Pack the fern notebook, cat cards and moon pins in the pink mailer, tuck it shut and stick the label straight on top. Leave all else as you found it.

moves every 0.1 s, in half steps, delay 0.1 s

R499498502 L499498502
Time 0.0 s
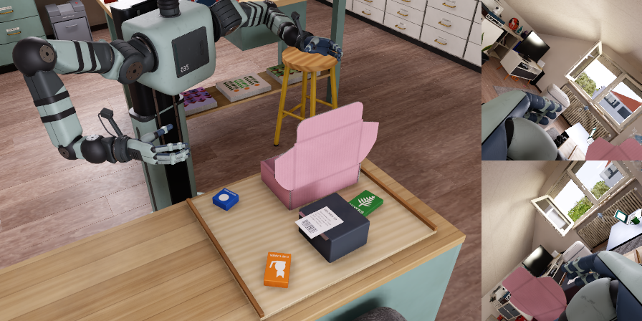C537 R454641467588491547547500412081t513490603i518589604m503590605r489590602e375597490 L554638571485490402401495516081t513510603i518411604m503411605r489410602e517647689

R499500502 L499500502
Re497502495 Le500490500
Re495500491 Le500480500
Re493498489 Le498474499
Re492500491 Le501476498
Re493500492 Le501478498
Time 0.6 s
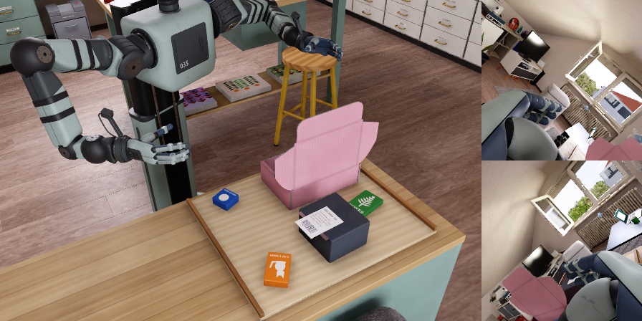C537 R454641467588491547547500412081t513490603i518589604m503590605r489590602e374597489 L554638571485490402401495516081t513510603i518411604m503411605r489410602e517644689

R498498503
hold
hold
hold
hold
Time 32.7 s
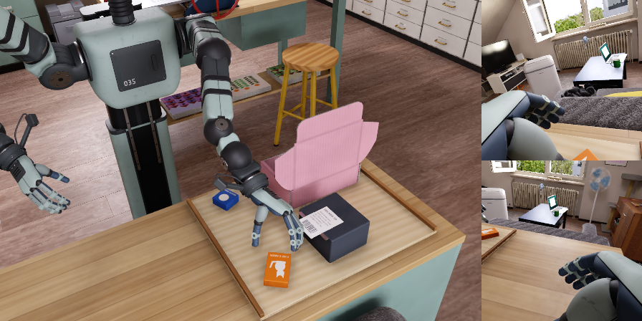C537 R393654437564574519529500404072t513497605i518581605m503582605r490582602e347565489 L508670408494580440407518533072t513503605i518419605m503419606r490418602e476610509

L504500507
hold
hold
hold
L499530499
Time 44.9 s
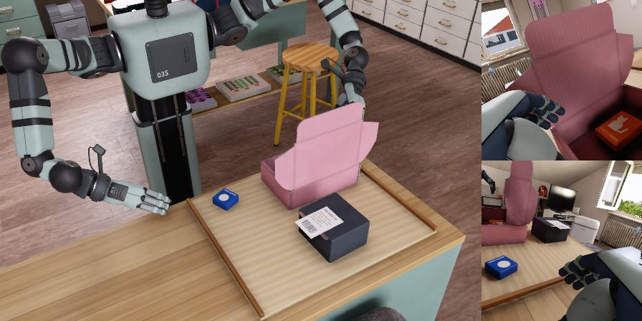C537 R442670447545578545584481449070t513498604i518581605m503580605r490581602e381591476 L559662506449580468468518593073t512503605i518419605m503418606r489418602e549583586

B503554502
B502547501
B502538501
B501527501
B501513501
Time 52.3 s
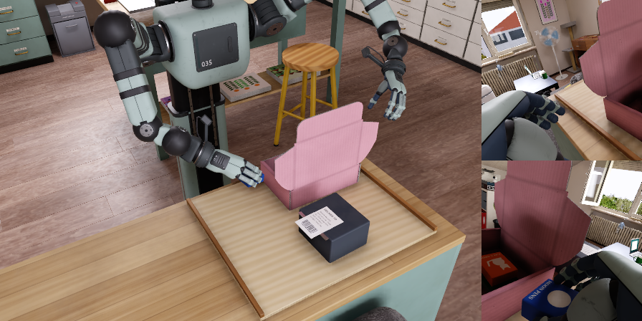C537 R496670467552578535572481434044t513510605i518565606m503568606r489564602e424585491 L587662520449580467468518593073t512503605i518419605m503418606r489418602e577582600

hold
hold
hold
R538500524500506500500 L504496462500494508500t500498500i500504500m500503500r500503500
R578498546500512500500 L509494422502488518500t500495500i500507500m500506500r500506500
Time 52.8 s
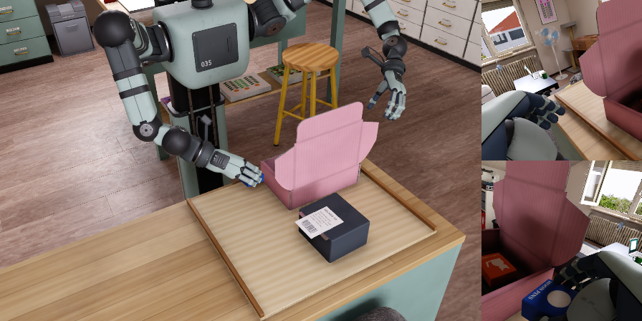C537 R497670467553577535572481433044t513510605i518565606m503567606r489564602e424584491 L587662519449579467467517593072t512503605i518419605m503418606r489418602e577582600

R597500555499514501500 L514496405503486523500t500491500i500510500m500509500r500509500
R598498554499514501500 L514496405503486523500t500490500i500506500m500511500r500510500
R597498553500510500500 L510494407500486523500t500491500i500505500m500505500r500504500
R594498550499510499500 L509492408500486523500t500498500i500505500m500505500r500505500
R587506543499508499500 L507492407502484521500t500498500m500503500
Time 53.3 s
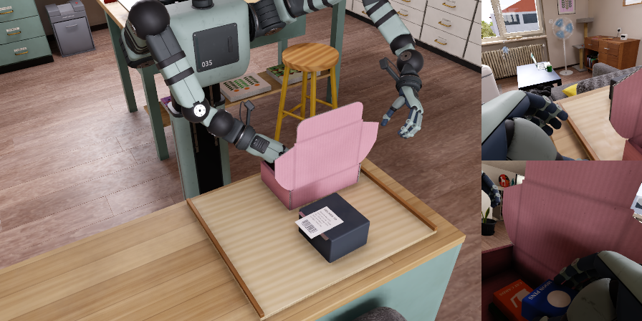C537 R523670480556578529564481426044t513510605i518565606m503567606r489564602e442581497 L591661494438568462454507588050t512492605i518429605m503429606r489429602e579592586

R575516532500506500500 L507494412502486518500t500498500
R551532516500504500500 L502496446500490511500
R527542504t498516498m501493498 L498498482t500500499i500501500m500501500
R507540501 Lt501494499i499504500m500503499
R499526501 Lt500499500i499500500m500500499
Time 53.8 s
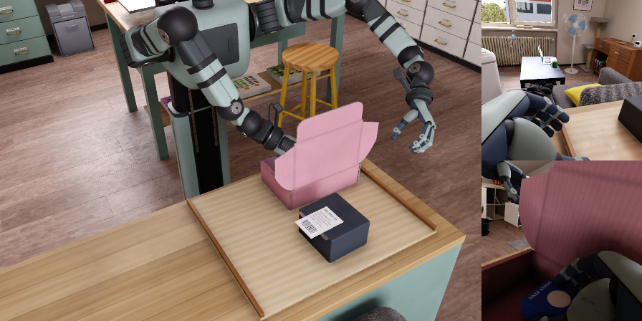C537 R539678485557578526561481423044t513510605i518565606m503567606r489564602e457587501 L593660478434562458446500584045t512490605i518433605m503432606r489432602e578601575

R497512500 L496496504500500500500i500499500
Lm500499500
Lt500501500
L499500499
L494500497
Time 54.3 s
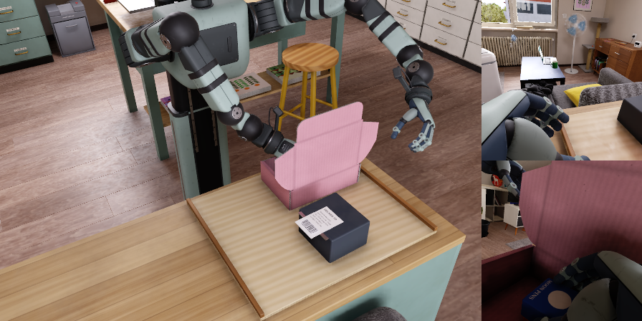C537 R539680485558577526561480423044t512510605i518566606m503567605r489564602e458591500 L592659479434562458446500584044t513489605i518433605m503432605r489432602e578601575

R496508501 L470504488
R496510501 L446506481499500499500
L443504489494500497500
L456502505493500496500
L468500522489500494500
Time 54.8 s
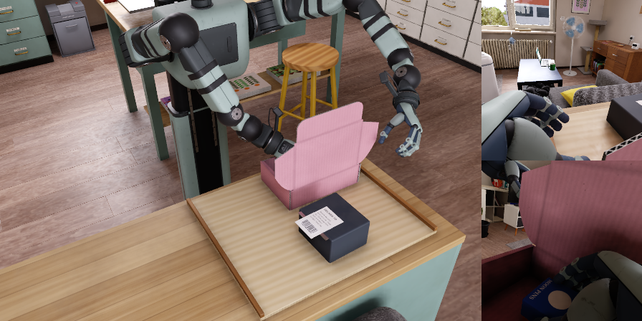C537 R539680485559577526560480423044t512510605i518566606m503567605r490564602e458591500 L583661476434561456446503584044t513489605i518433605m503433605r489432602e577598573

Rt500516498i498495499r500497500 L474498533486502492500
L476498536484504490500
L475498534486508492500
L469500529489512492500
L465498522491516492500t500503500
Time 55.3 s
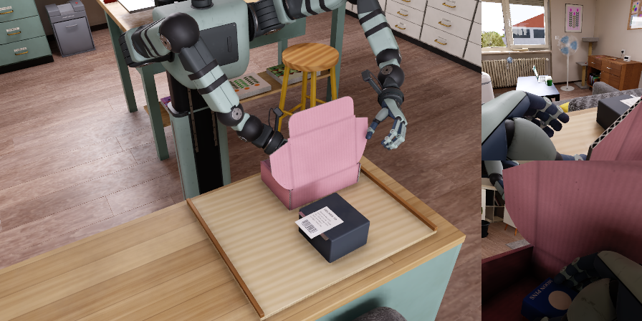C537 R539680485558577525560480423044t512510605i518566605m503567605r489564603e458591500 L576661484437560451450517585042t512487605i518433605m503433605r489432602e578595579

L463496515497520494500
L460492506503522497500t501505500
L458488498507520498500t502506500
L457484489511516503500t504507500
L463482481513510507500
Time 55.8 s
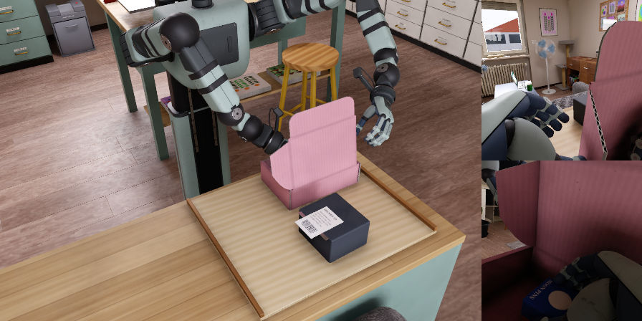C537 R539680485558577525560480423044t512510605i518566605m503567605r489564603e458591500 L567659487432563462466518592042t510487604i518433605m503433605r489432602e577593579

L469480475513504507500t505505500
L473480471511502506500t505503500
L478480468510500504500
L487488479t504499501
Lt504497501
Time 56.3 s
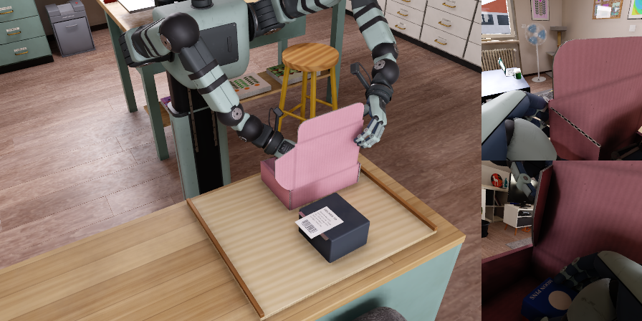C537 R539680485558577525560480423044t513510605i518566605m503567605r489564603e459591500 L560655480427563472469507595049t513494604i518433605m503433605r489432602e573590574

Rt501516498r501496499 Lt503496501
R497508503 Lt503495500
Lt501500500i500502500m500501500r500502500
L496500499499498501500t499501500i500505500m500505500r500505500
L496500499500496503500r500505500
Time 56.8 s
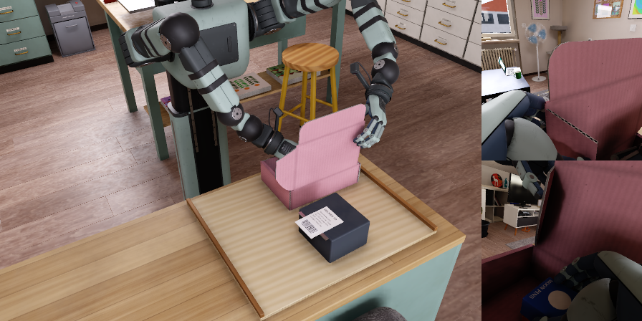C537 R539680485558577525560480423044t513510605i518566605m503567605r490564602e459591500 L560654480428563471468507595046t514492605i518434605m503433605r489433602e573590573

L496500499500494503500i500505500m500505500r500505500
L496500499499494501500i500505500m500504500r500506500
L496500499499494501500i500505500m500504500r500506500
L494502500500494503500i500505500m500504500r500506500
L494502500500494503500i500505500m500504500r500506500
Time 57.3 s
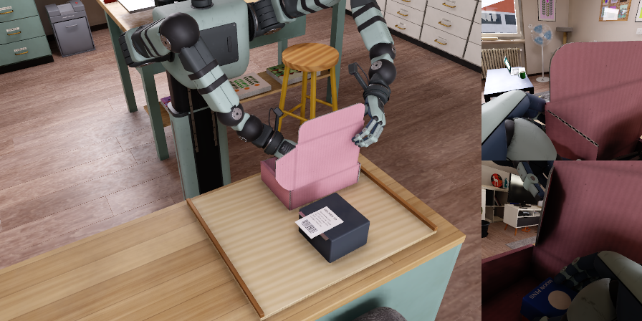C537 R539680485558577525560479423044t513510605i518566605m503567605r490564602e459591500 L560655480428561467464507593040t512494605i518442605m503440605r489442603e573590574

L496500499499496501500i500505500m500504500r500506500
L496500499499496501500i500501500m500504500r500506500
L496500499500494503500i500499500m500504500r500506500
L494500500500494503500m500504500r500506500
L494500500499494501500m500504500r500501499
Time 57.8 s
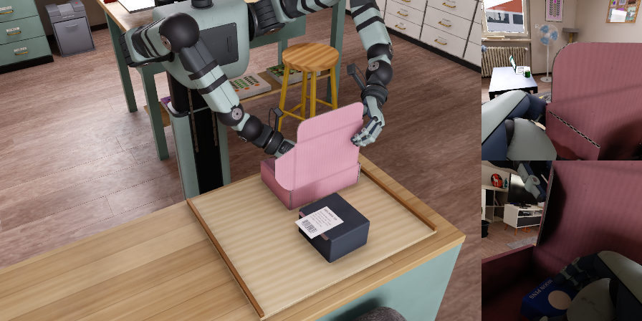C537 R539680485558577525560479423044t513510605i518566605m503567605r490564602e459591500 L559655479428559464459506591036t512494605i518444606m503446605r489449603e573589574

L494500500499496501500m500504500
L496500499500496503500m500505500
L494500497500494503500t501490500i500505499m500501500r501502499
L493500499499494501500t502474496i499513496m501505497r501503499
L494500500499494501500t504461490i499520492m501508495r501504499
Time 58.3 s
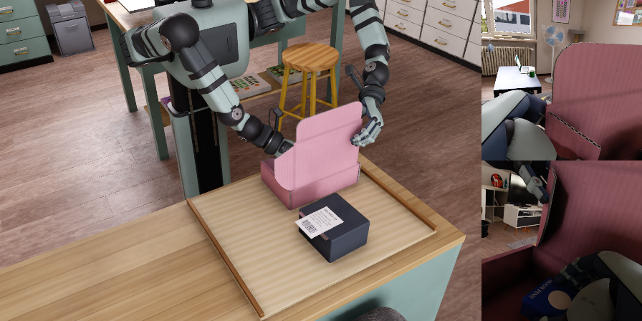C537 R539680485558577525560479423044t513510605i518566605m503567605r490564602e459591500 L559655479428557460455506589031t512492605i518446605m503450606r489450602e573589575

L496500499500496503500t504465489i499518492m501511494r501506498
Rt499516498m501494499 Lt503473489i499517492m500514494r500503499
L499498501499498501500t501487495i500516495m500514496r500501500
Lt501488496i500515495
Lt501489496i499512496m500511496
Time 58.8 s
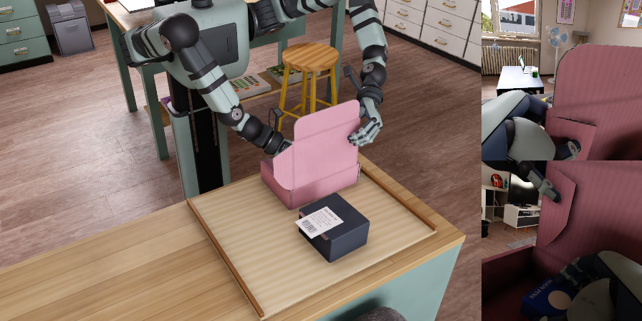C537 R539680485558577525560480423044t513510605i518566605m504567605r490564602e459591500 L559655479429555457452506588002t513472602i517458603m505457604r490454601e573589575

Lr500501500
Rt499512498i499496499m500495499r500498500 L497500500t502484494i500510495m500509495
Rt500504500i500499500m500498500r500499500 Lt502480492i498511494r500502500
R496506501t500499500i500501500m500501500r500501500 Lt503475489m502510494r500502499
R497504503 Lt502479491i496509495m502508495
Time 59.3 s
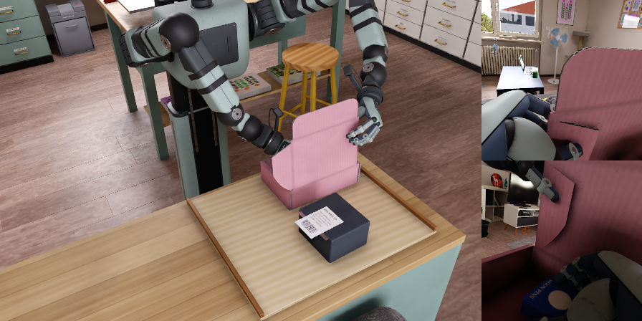C537 R539680485558577525560480423045t513509605i518566604m503568606r489564602e459591500 L559655479429555457452506588002t512474603i519460603m502460604r490456601e574589575

R497502503t500499500i499501500m500501500r500501500 Lt503476490i499513493m502510494r500502499
R497500503i499502501m500501500r500501500 Lt503475489i499514492m500511493
R496498501t500497500i499504501m500503500r500503500 Lt504471486i497518491m501517491
R492484503t500494500i500509501m500507500r500508500 Lt504470486i498520490
R487468504501500501500t499494500i499512500m500508500r500511500 L496502501r500502500
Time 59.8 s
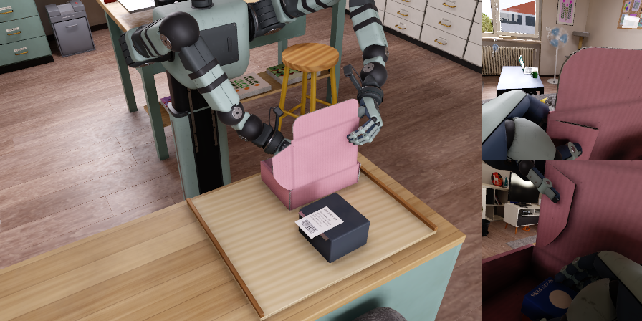C537 R539680485558578526561480423051t514507605i518569605m503571606r489567602e458591500 L559655479429555457452506588001t512474603i518460604m503460605r490457600e574589575

R476448502503502500500i500508500m500505500 L496504501501500499500
R460440495504504499500i500502500 L494506503
R438450484510506496500
R418468470515510493500i500498500 L496508501
R405480457520514491500 L496510499t504468485i498518490r501502499
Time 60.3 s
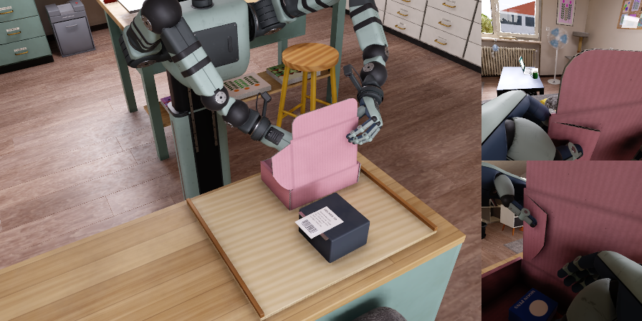C537 R528667484560575527557484420063t513501605i518578606m503577606r489577602e449580501 L559655479429556457452507588001t512475603i517462604m503461605r490459600e573589575

R399488455521514493500
R399490455521514493500 L496512501
R403490453521514493500 L496514501
R423488444518514493500
R450490434514510494500 L496516501
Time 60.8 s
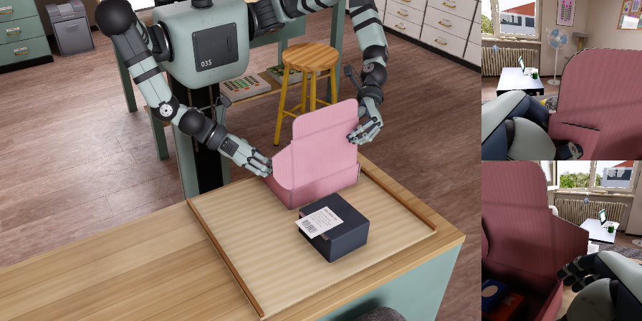C537 R503663471569565532545496411063t513501605i518577606m503577606r489577602e425579495 L559655479429555457452507588001t512475603i517462604m503461605r491459600e574589575

R486492420508506497500
R514492408 L497518500
R531490402
R540490402 L496520501
R544488415
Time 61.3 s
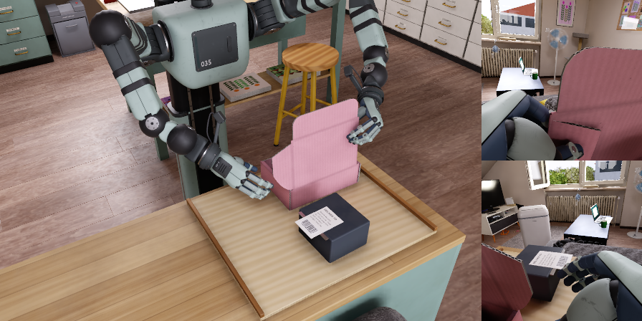C537 R504661448571562533542500409063t513501605i518577606m503577606r489577602e422585491 L559655478429555457452508588001t513475603i517462604m503461605r491459600e574590575

R544482434499500499500 L496522501
R546474470494498497500 Lt505466483i498518489m502512493r499500500
R545470502491498494500
R533474524491498494500
R517482534494498497500
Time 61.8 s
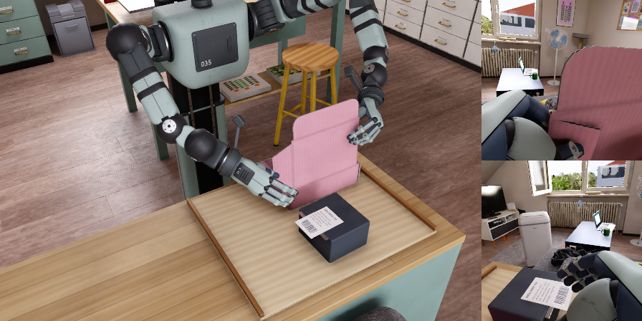C537 R516655439572561532543495410063t513501605i518577606m503577606r489577602e430591488 L559655478429555457453508588001t513475603i517462604m503461605r490459600e574590575

R500494537496498499500
R491506535499496499500
R488514533500494500500
R493518533500492500500
R503520534500488500500
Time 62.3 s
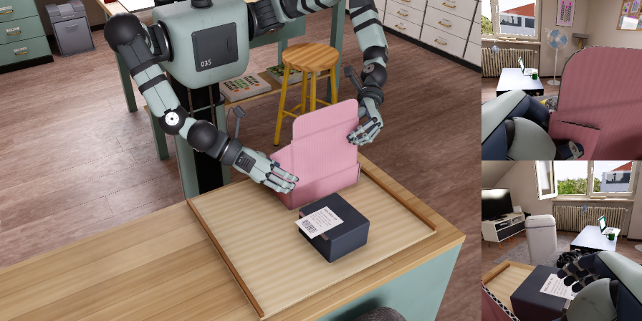C537 R516655448572562533546493412060t513504605i518577606m503577606r489577602e430586491 L559655479429555457453508588001t513475603i517462604m503461605r490459600e574590575

R510520535501484501500
R516516538497484500500 L494520503501500499500
R519510538493484499500t500494499 L493520504497500497500
R522508538490486496500t500493499 L492520509494498494500
R523504536486488495500t501493499 L489520514489498492500
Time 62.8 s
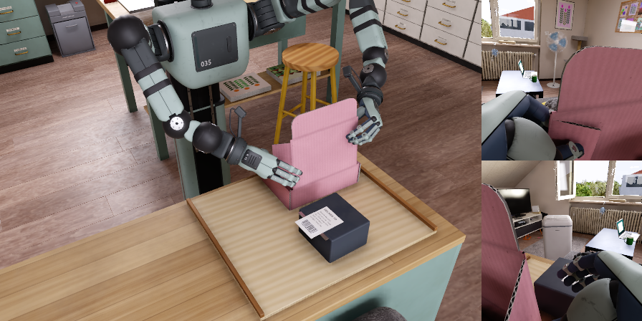C537 R519658457567563540558489419060t511505605i518577606m503577606r489577602e432588490 L559655479429555455453511588001t513475603i517462604m503461605r490459600e574590575

R516504535481492490500 L483520520481500488500
R509504534477496486500t503497500 L481520526476500485500
R500508531474498486500e508510497 L479522530473500482500
R493512530474500486500t504500501e508514494 L476524533471500481500
R488516530474500486500t505501501 L475528537470500482500
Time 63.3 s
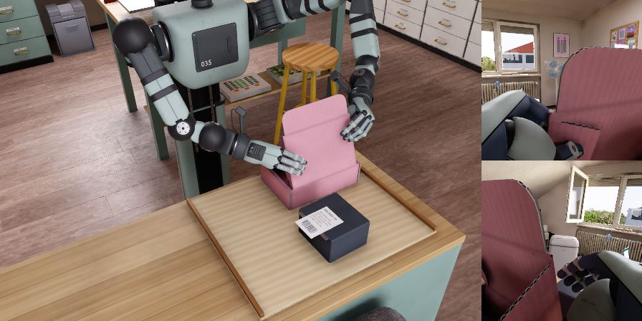C537 R521660465571563531560468427066t510498604i518577606m503577606r489577602e434589490 L556656485436552443456536582001t513475603i517462604m503461605r489459600e577594578

R485518527477500486500t505502501 L475530534470500482500
R489512517486500492500t505504501 L482524521480498489500r501502499
Rt505504500
Rt505505500
hold
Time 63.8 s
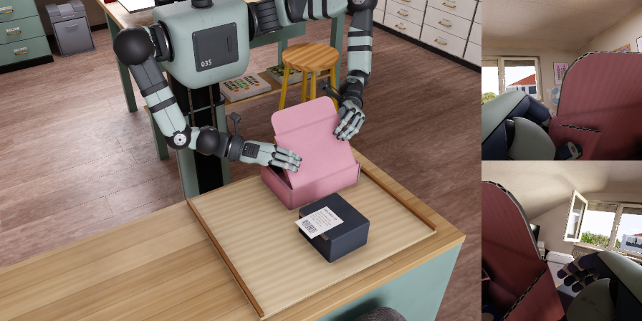C537 R519663469576562522557454432065t512499604i518577606m503577606r489577602e434593488 L553659490442546433459554573001t512475603i517462604m503460606r490458601e581604580

Rt504505500
Re480514492
Rt503505501e457524484
R497500500e447530482 L494508500
Rt502505501e446536484
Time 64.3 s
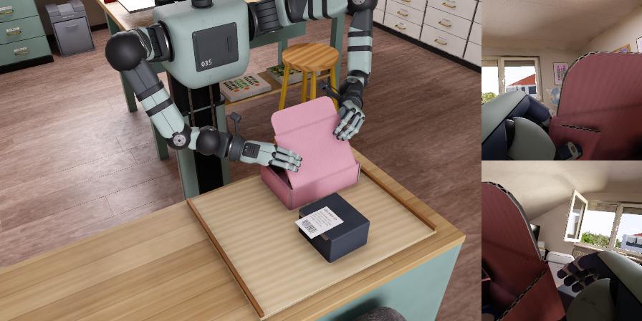C537 R520663470576561522557454432063t514501604i518577606m503577606r489577602e429595486 L553659490442546433459554573001t512475603i517462604m503460606r490458601e581604580

Re447540485
Rt501504500e453542488
Re456544491 Lt507467484i498518490
Rt500504500e459544493
R486494495500504500500t499501500i500497500m500497500r500497500e460532498
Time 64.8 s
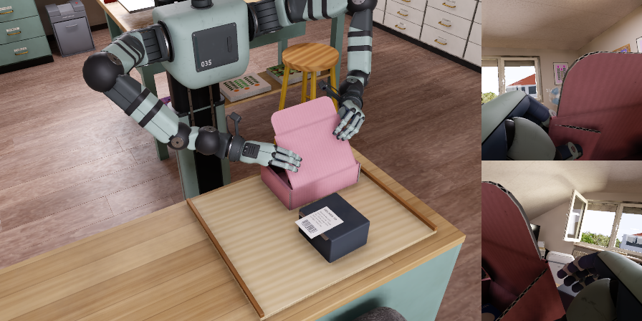C537 R520663470576562522557454432062t514502604i518577606m503577606r489577602e415605483 L553659490442546433459554573001t512475603i517462604m503460606r490458601e581604580

R463484489497508503500t499500500i500496500m500495500r500496500
R455470486496510504500i500496500r500496500
R463456489496512504500i500496500m500495500r500496500
R479446490497512503500i500496500m500496500r500496500
R496432496497510503500t500504501i500499500m500499500r500496500 Lt508467483
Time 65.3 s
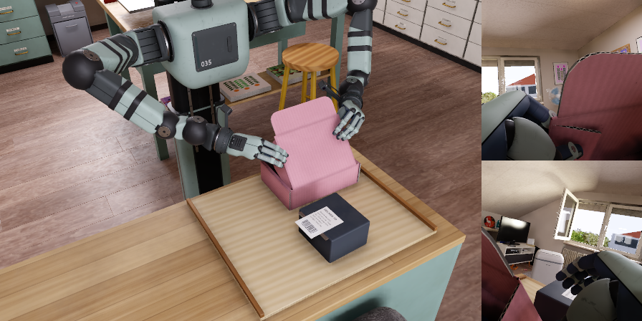C537 R512656467576564514553454429057t513502604i518571606m503571606r489572602e403604485 L553659490442546433459554574001t512475603i517462604m503460606r490458601e581604580

R511430503499510501500t500511500i500497500m500499499
R526436514499510501500t500503500i500498500m500499500
R539452529499508501500t500503500
R553464543499508501500t500501500i500498500m500498500
R561474552500508500500t500509499i500495499m500497499e568468505
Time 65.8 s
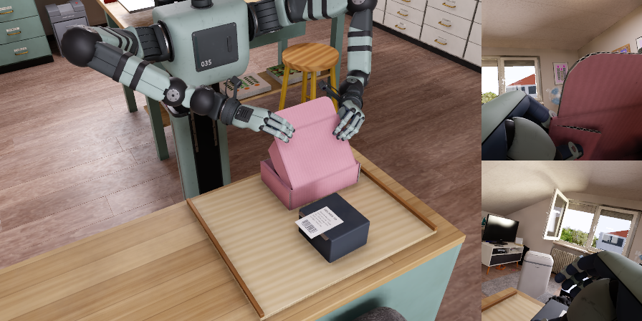C537 R518640470575565507547453425048t513508605i518568606m503569606r489569602e405592489 L553659490442546433459554574001t512475603i517462604m503460606r490458601e581604580

R566476556500506500500t500502500i500501500m500500499e575470509
R564480557499506501500i500502500m500501500e581468515
R562480557499506501500t500497500
R546488550500506500500
R522502544
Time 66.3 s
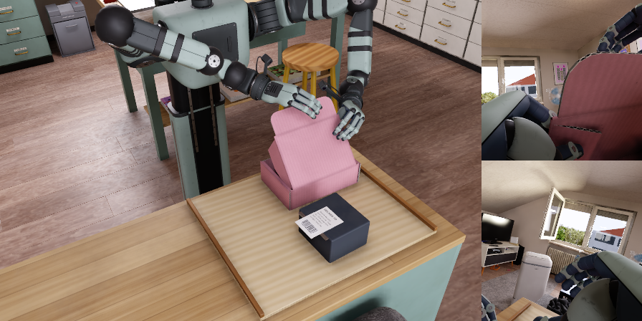C537 R536635485575566502543453423045t513511605i518568605m503569605r489569602e425582492 L553659490441546433459554574001t513475603i517462604m503460606r490458601e581604580

R499514535 Lm502514491
R488520530
R483526528
R483528526 L496506499503500500500
R485532524t500498500
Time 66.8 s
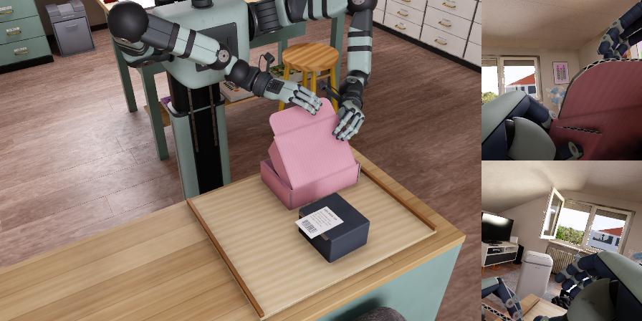C537 R535639494575566501542453422044t513512604i518568605m503569605r489569602e432581494 L553660491441547434460554574001t512476603i517463604m503461605r490458601e581604580

R486534523499500501500 Lt509465482i498515491
R486538520t499494500 L497500497
R489540517t498492500 L497498503497500500500i498513493
R492542511499500499500t496490501 L497496506496500499500
R497544506496500499500t495489501 L497498506494498497500
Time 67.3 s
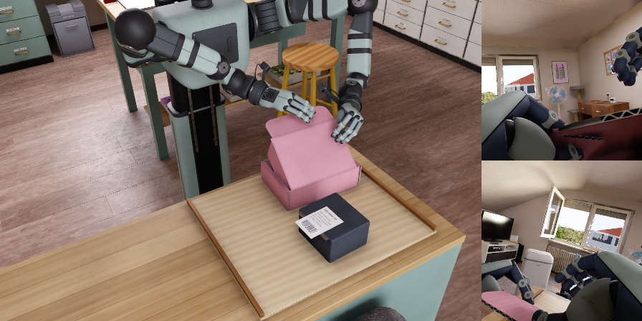C537 R533648498575566501542453422041t516515604i518568605m503569605r489569602e435585493 L552662491441547434460554574002t511477604i517465603m503460606r490457601e581605579

R500546497496500499500t494489500 L496500507494498497500
R504546493494500497500t493490500 L493504510494500497500
R506544489493500499500t493492499e544522504 L492506511493500496500t512463481i498511493
R504542487493500499500t493494499e545522508 L489508514490500496500
R505538483491500497500t493497499e550522512 L487512516491500497500
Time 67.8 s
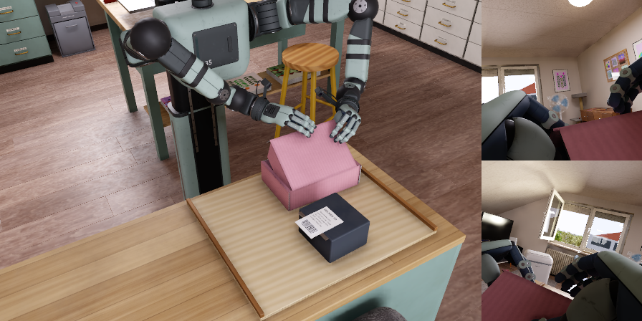C537 R534659497577564498541450424051t514505605i518568605m503569605r489569602e443590492 L551663492444544430462561569002t511477604i517464603m503460606r490457601e582609579

R505536480490500496500t493500500e554526513 L489518517493500496500e506532506
R503534489490500493500t494503500e562528519 L489524517493500496500e507542510
R497536503490500493500t494505500e577530533 L487534519493500496500e507554513
R494526509490500496500t495507500e568524536 L489534517496502496500e504548510
R494510503t496508500e536514521 L492524511t513464481i498512494m502517490r500506497
